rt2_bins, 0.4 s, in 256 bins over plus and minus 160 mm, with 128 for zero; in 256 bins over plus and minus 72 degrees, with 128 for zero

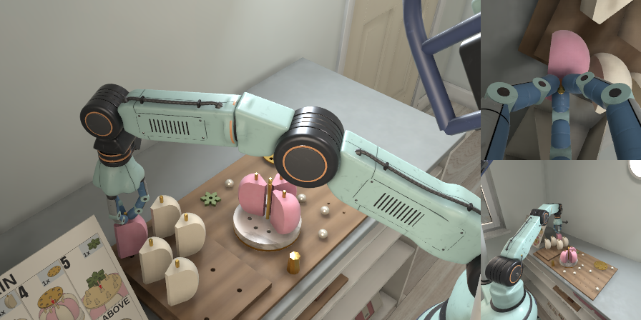R 591 302 156, 0 0 -100, -100 2 0, 2, tips 0 -10 146, 9 5 146, -7 4 146. Base. Camera -87 742 970, 50 -58 -65, -75 -67 2

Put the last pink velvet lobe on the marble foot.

0 119 123 169 128 129 120 255 128 128 128 128 128 128 128 128 128 128 128 128
